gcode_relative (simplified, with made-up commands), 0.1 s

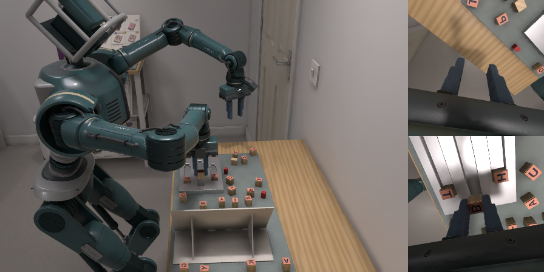R 392 -110 76, 0 0 -100, 100 0 0, 21. L 535 148 155, 1 0 -100, -89 -45 -1, 36. Base. Camera 373 -1108 751, 3 88 -48, 100 -5 -3

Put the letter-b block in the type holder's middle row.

T1 G91 G1 X0.0 Y0.0 Z0.0 A0.0 B0.0 C0.0 S0.0
